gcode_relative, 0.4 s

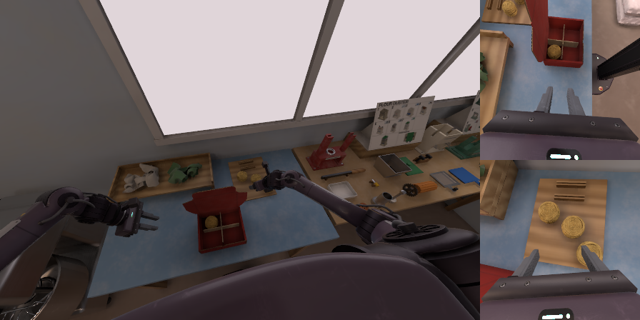R 540 -244 104, 48 15 -86, 17 -98 -7, 84. L 423 241 224, -4 -50 -87, -100 9 0, 28. Base. Head -16 50. Camera 130 -21 862, 61 -18 -77, -27 -96 0

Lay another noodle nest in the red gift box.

T1 G91 G1 X87.2 Y33.9 Z-16.7 A-2.3 B-3.2 C-2.4 S84.0
T2 G91 G1 X-0.1 Y0.4 Z0.0
